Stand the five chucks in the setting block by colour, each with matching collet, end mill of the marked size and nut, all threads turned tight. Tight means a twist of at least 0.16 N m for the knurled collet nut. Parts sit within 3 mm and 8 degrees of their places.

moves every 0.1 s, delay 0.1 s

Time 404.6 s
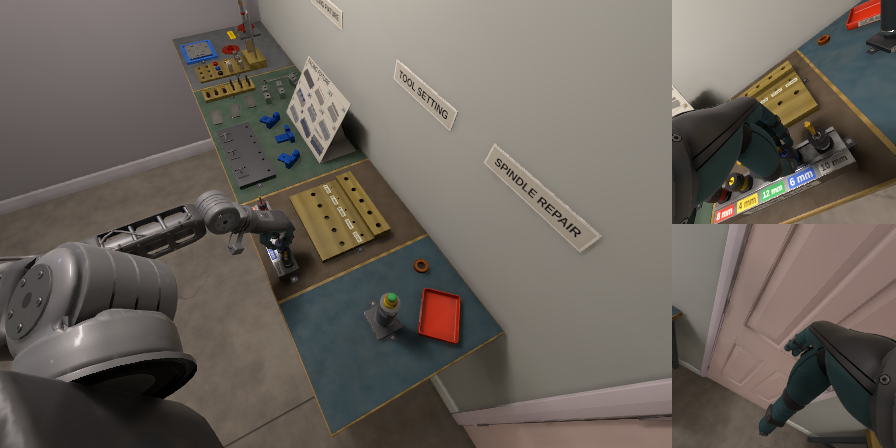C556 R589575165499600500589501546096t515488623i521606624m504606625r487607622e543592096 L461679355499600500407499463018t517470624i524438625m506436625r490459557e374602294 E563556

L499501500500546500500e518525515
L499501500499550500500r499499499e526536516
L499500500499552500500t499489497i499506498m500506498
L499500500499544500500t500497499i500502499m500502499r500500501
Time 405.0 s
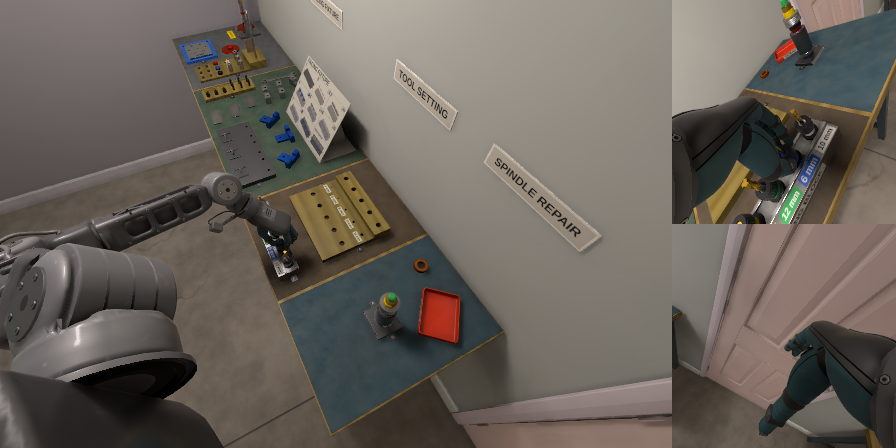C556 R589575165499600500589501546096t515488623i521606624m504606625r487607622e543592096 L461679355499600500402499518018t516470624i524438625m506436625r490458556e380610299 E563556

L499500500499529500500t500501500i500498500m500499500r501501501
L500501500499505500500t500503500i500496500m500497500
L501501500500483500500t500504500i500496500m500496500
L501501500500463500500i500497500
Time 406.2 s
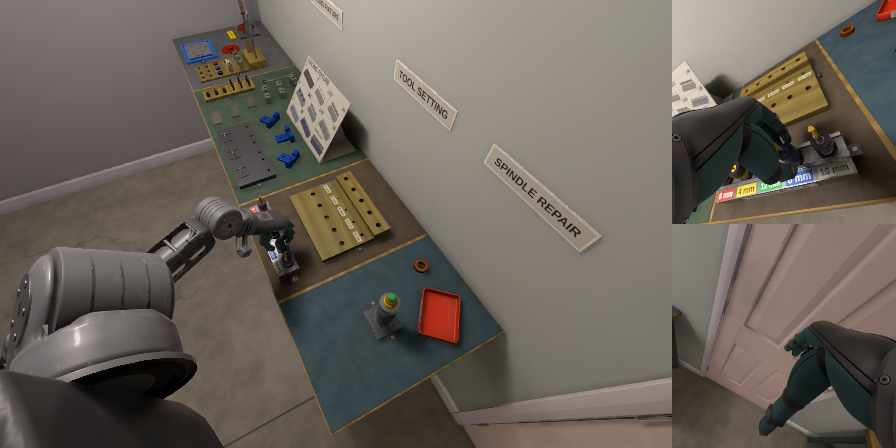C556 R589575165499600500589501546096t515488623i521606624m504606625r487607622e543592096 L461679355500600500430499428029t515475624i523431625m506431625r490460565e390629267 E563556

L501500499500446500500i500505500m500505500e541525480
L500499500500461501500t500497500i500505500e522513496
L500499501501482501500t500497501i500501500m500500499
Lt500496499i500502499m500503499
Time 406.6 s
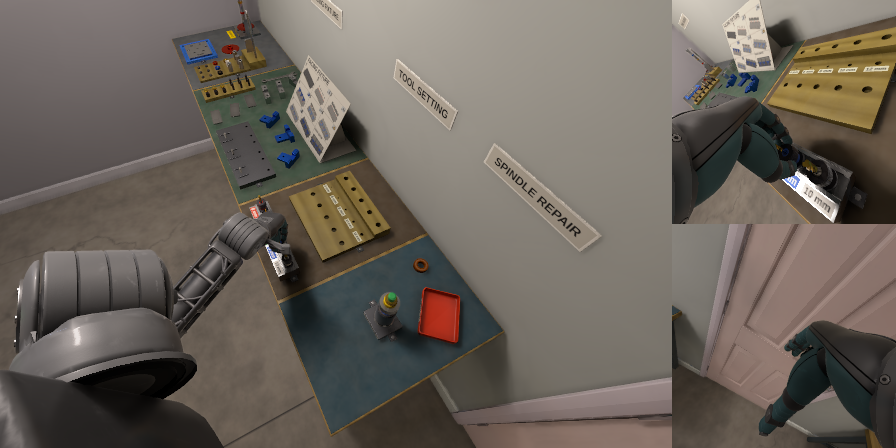C556 R589575165499600500589501546096t515488623i521606624m504606625r487607622e543592096 L462679355500600500493500400022t515472624i524435626m506436626r490460566e407639257 E563556

L500501500500500500500t501489497i499505498m500505498r500500497
Lt502484494i499509497m499509497
L500500500r500500497
Lt502484495i499509498r500500497
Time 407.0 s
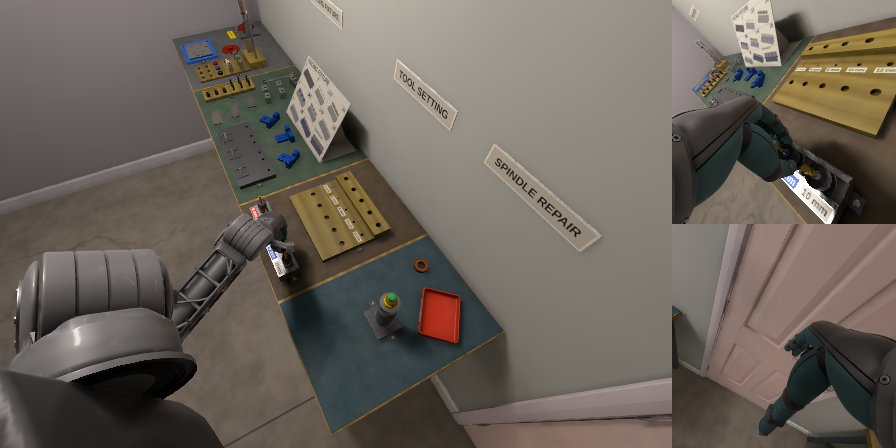C556 R589575165499600500589501546096t515488623i521606624m504606625r487607622e543592096 L462679355500600500494500400019t515470624i524436625m506437625r490460563e407639257 E563556

L500499500500505500500t503478492i498512496m500511495r500500497e485493508
L500499501500518500500t504466485i497518493m500517492r500500497e455475526
L499500501500530500500r500500497e440460537
L499500501500536500500t504465484m499517492
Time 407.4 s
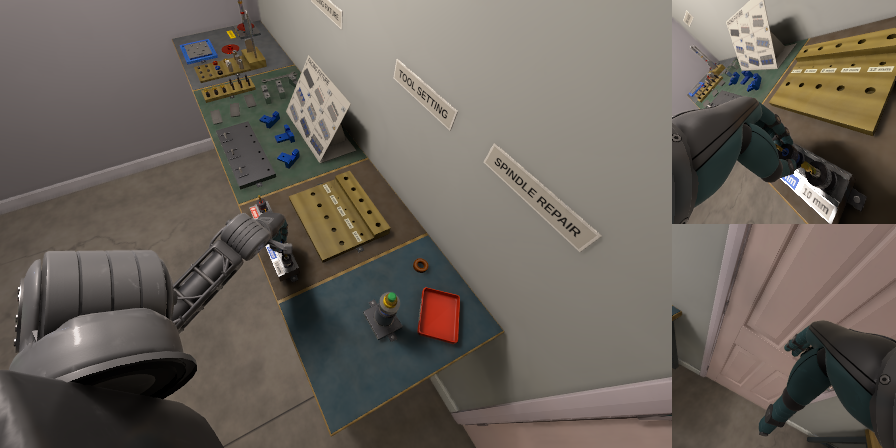C556 R589575165499600500589501546096t515488623i521606624m504606625r487607622e543592096 L462679355500600500484500401018t515470623i524437625m506438624r490460560e399635261 E563556

L501500500499537500500r500499498e459460534
L501500499499537500500e474470527
L500500500499536500500e485481520
L500500500500536499500r499499499e493490517
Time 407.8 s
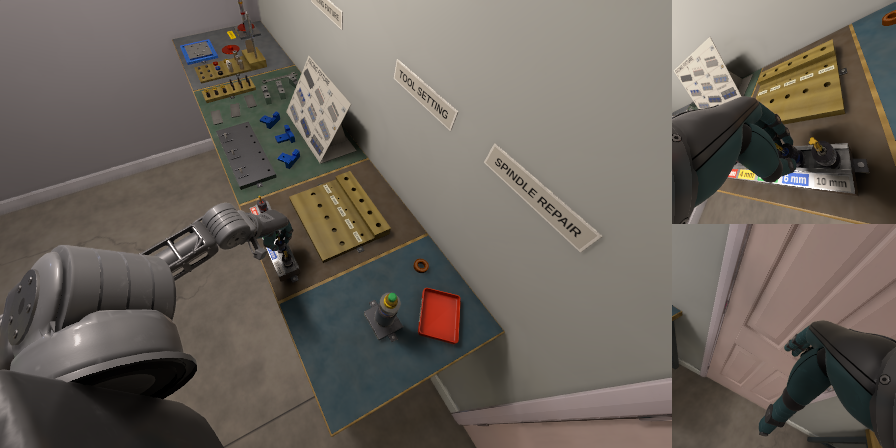C556 R589575165499600500589501546096t515488623i521606624m504606625r487607622e543592096 L461679355499600500434499425017t516469624i524437625m506438625r490459557e381618276 E563556

L500500500500536499500e499498516
L500500499500537500500e506506515
L500500499499537500500i496518493r500499499e506503521
L500500499499537500500
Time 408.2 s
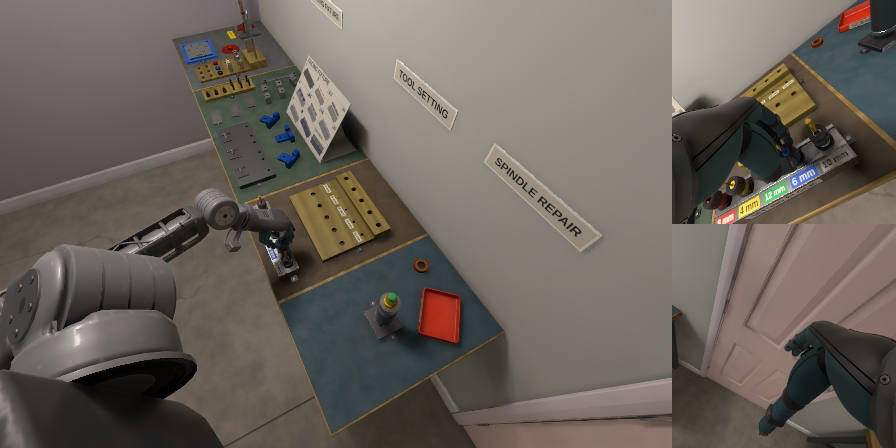C556 R589575165499600500589501546096t515488623i521606624m504606625r487607622e543592096 L461679356499600500406500466017t518469623i524437625m506438624r489458557e381619283 E563556

L500500499499537500500
L500501498500537500500t499467485i498520493m500516493
L500501497499537500500
L500501497499537500500t494467485i498521492m500514493
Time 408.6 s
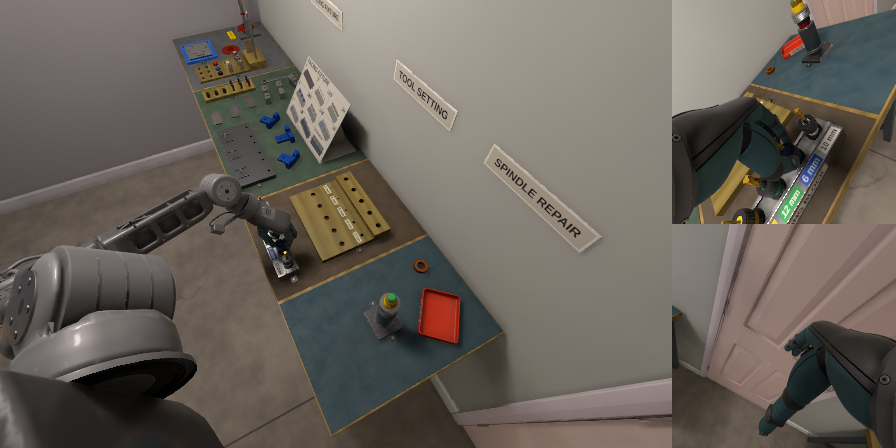C556 R589575165499600500589501546096t515488623i521606624m504606625r487607622e543592096 L461679356500600501401500515016t523468623i523435625m506440625r490457556e382615297 E563556

L499501496499533501500t496480493i498513496m500509496
L499500499500488500500t498496499i499502499m500501499
Lt498502500i499498500m500497500
Lt497504500i500496500m500494500
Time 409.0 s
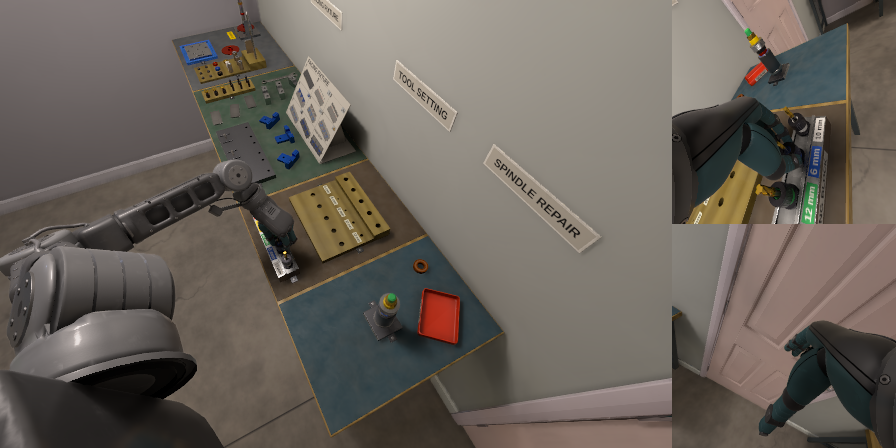C556 R589575165499600500589501546096t515488623i521606624m504606625r487607622e543592096 L461679356501600500403501526017t524470624i523434625m506440625r490457556e383615297 E563556

L501500501500501501500t500505500i500496500m500495500
Lt500503500
L500501499t498502500i500500499m500496500r500501502
Lt496506500i500497500m500493500r500501505
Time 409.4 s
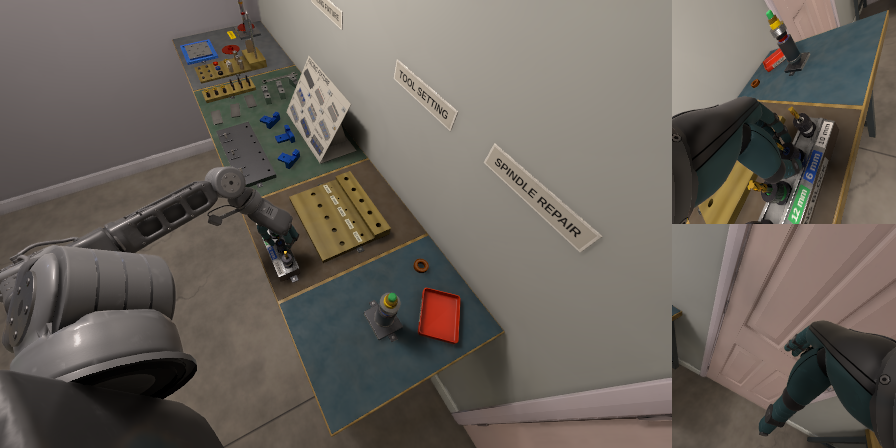C556 R589575165499600500589501546096t515488623i521606624m504606625r487607622e543592096 L462679356500600500403500524027t523474624i523430625m505434625r490457556e383615298 E563556

L500500500500498500500t494506500i500496500m501493500r500501505
L500500500500496500500t495505501m501495501r500501505
L500499500500495500500r500501505
L500498500r500501504
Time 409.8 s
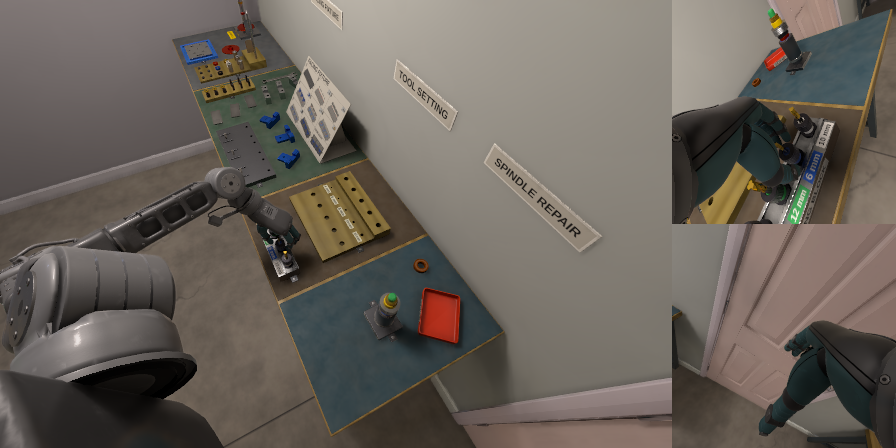C556 R589575165499600500589501546096t515488623i521606624m504606625r487607622e543592096 L462679356500600500402500521038t517480624i523427625m506427625r490459562e382616297 E563556

L500493500t499500500r500501503
L500486500t499504500i500496500m500495500
L500476500t499509500i500491500m500490500e500502495
L498468499e501505492
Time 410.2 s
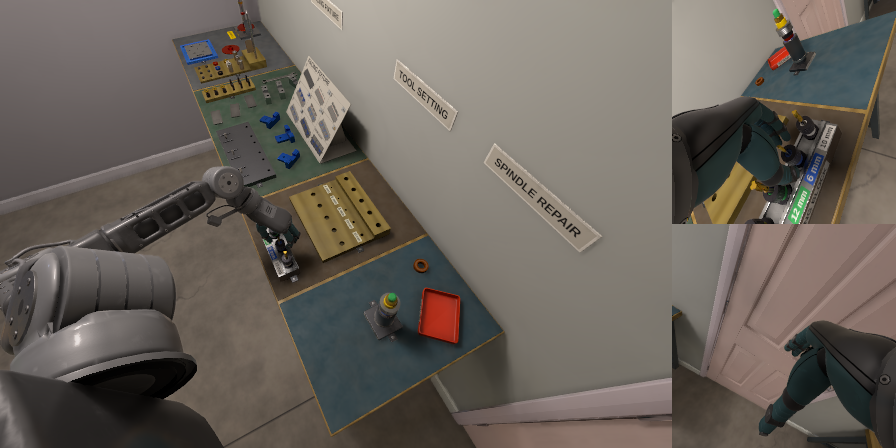C556 R589575165499600500589501546096t515488623i521606624m504606625r487607622e543592096 L461676356500600500402500519040t516481624i523426625m506426626r490460566e382615296 E563556

L491463495e499506485
L481463491e498507479
L475468488e501512473
L474476487e502510473
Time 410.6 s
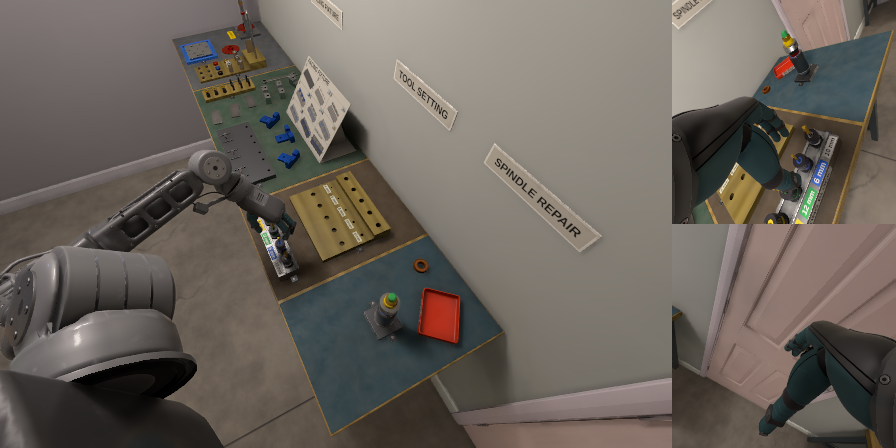C556 R589575165499600500589501546096t515488623i521606624m504606625r487607622e543592096 L457661354501600501402500519057t515489625i523418625m506417626r490460566e382618288 E563556

L478483489e500504479
L483488493e500503485
L491493496e502504492
hold
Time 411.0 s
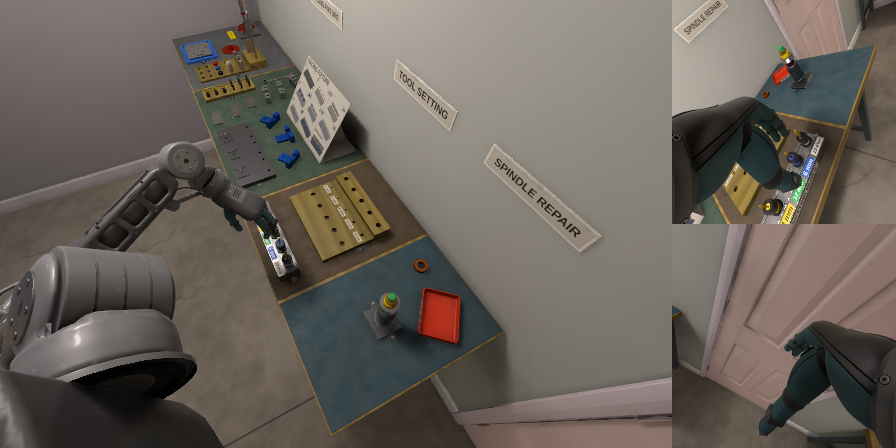C556 R589575165499600500589501546096t515488623i521606624m504606625r487607622e543592096 L449654350501600501402501519057t515489625i523418625m506417626r490460566e383621281 E563556

L500500500
hold
hold
hold
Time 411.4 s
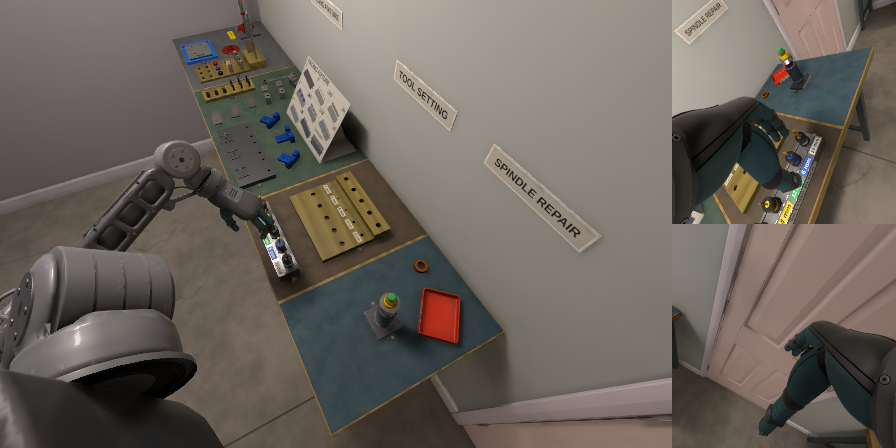C556 R589575165499600500589501546096t515488623i521606624m504606625r487607622e543592096 L448654349501600500402501519057t515489625i523418625m506417626r490460566e383621281 E563556

L500500500500499500500
hold
hold
hold
hold
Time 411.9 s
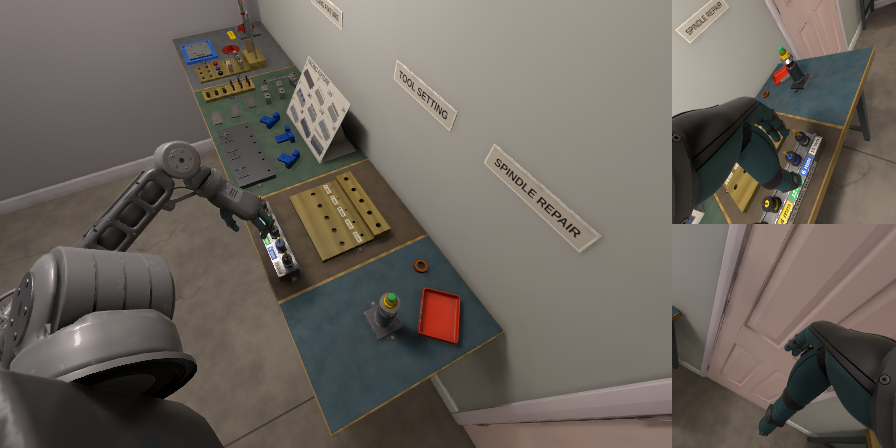C556 R589575165499600500589501546096t515488623i521606624m504606625r487607622e543592096 L448654349501600501402500518057t515489625i523418625m506417626r490460566e383621281 E563556

hold
hold
hold
hold
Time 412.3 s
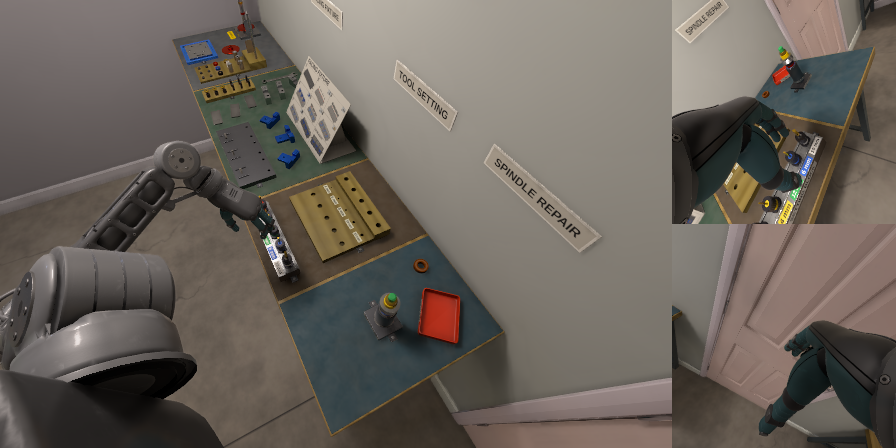C556 R589575165499600500589501546096t515488623i521606624m504606625r487607622e543592096 L448654349501600500402500518057t515489625i523418625m506417626r490460566e383621281 E563556

hold
hold
hold
hold
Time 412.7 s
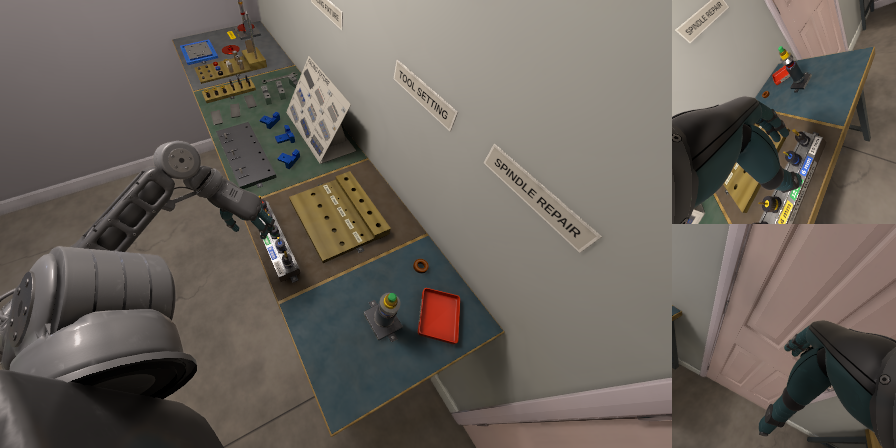C556 R589575165499600500589501546096t515488623i521606624m504606625r487607622e543592096 L448654349501600500402500518057t515489625i523418625m506417626r490460566e383621281 E563556

done
